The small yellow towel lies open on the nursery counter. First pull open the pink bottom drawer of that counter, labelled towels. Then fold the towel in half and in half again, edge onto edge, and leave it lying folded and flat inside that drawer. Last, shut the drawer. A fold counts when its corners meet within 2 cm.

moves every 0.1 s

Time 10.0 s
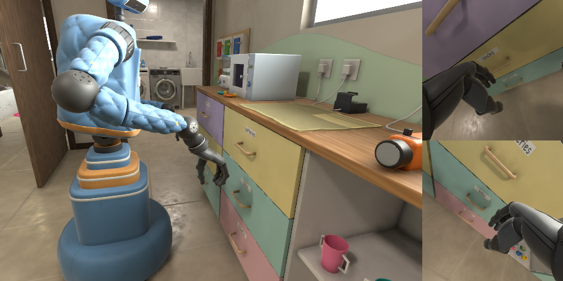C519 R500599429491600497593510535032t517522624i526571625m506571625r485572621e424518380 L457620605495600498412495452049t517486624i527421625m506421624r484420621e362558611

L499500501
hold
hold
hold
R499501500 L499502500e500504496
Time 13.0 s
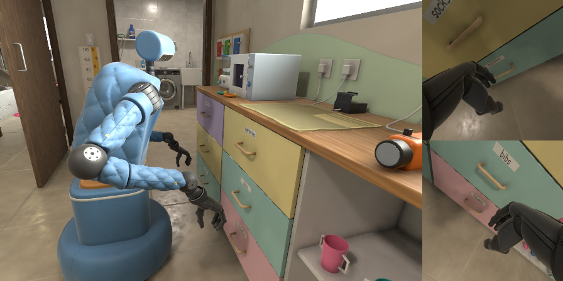C519 R500645429491600497593510535032t517522624i526571625m506571625r485572621e420564388 L457667605495600498412495452049t517486624i527421625m506421624r484420621e360604592

hold
R504514513502501494500
R509529526504503487500
R512535533505503484500
R512535534504503485500
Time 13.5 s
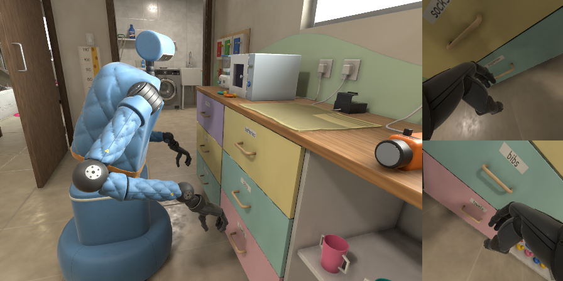C519 R504656438506600502595494532032t517522624i526571625m506571625r485572621e415580397 L457667605495600498412495452049t517486624i527421625m506421624r484420621e360604592

R511535534504503485500
R511535533504503485500
R511535533504503484500
R511535533503504484500
R511536533503504485500
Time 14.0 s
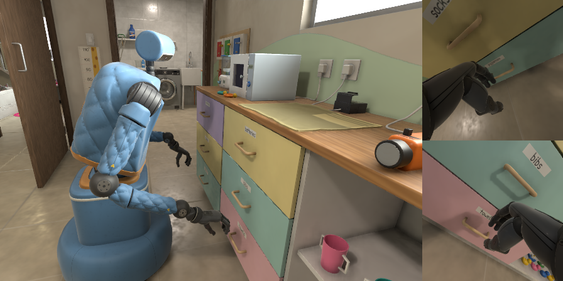C519 R513678459537593508590463523032t517522624i526571625m506571625r485572621e409603426 L457667605495600498412495452049t517486624i527421625m506421624r484420621e360604592

R513535531503503486500
R521530522503501487500
R528523512502500490500
R520513504501500494500 L500499500
hold
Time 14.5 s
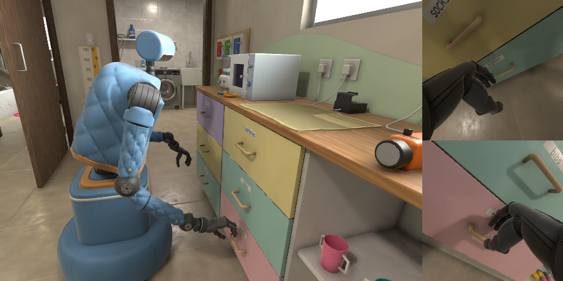C519 R523690468553584511582446520032t517522624i526571625m506571625r485572621e422613444 L457667605495600498412494452049t517486624i527421625m506421624r484420621e361604592

hold
hold
hold
hold
R500499499
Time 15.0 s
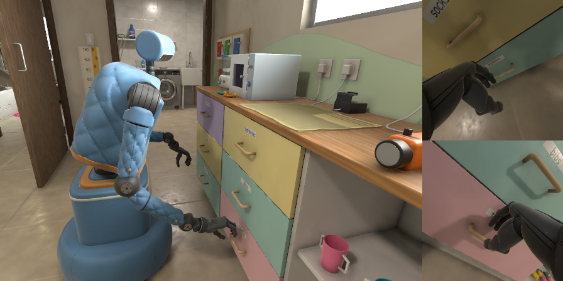C519 R523690468553584511582446520032t517522624i526571625m506571625r485572621e422613444 L457667605495600498412494452049t517486624i527421625m506421624r484420621e361604592

R501500499
hold
hold
hold
R507510500501499500500
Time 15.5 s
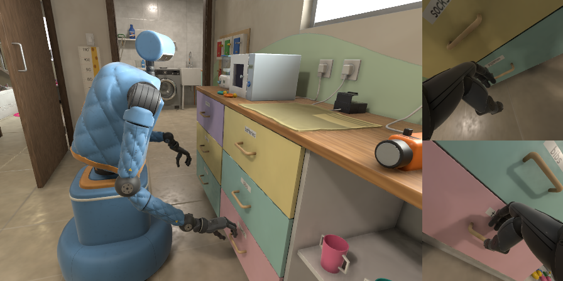C519 R524691467553584511582446521032t517522624i526571625m506571625r485572621e422613443 L457667605495600498412495452049t517486624i527421625m506421624r484420621e361604592

R514522501501498500500
R518526502501498500500
R516523502501498500500
R510513501
hold
